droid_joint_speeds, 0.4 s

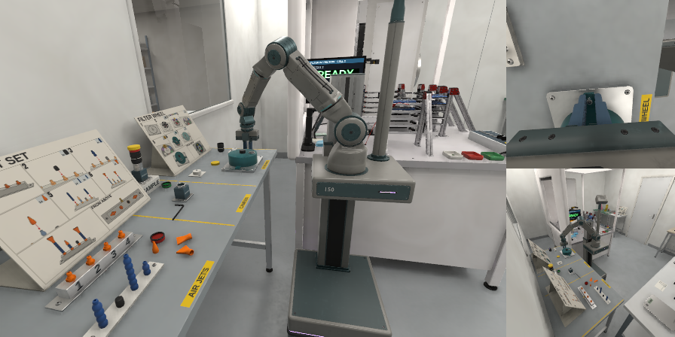R joints 91 38 -32 106 28 44 -137, -151 -455 32, 0 -1 -100, 3 100 -1, 14. Torso joints 514. Base. Camera 1064 -144 420, -91 -22 -35, -21 98 -5

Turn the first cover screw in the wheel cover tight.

[-0.05, 0.02, 0.01, -0.05, -0.01, 0.02, 0.08, 0.88, 0.000, 0.000, 0.000, -0.003]
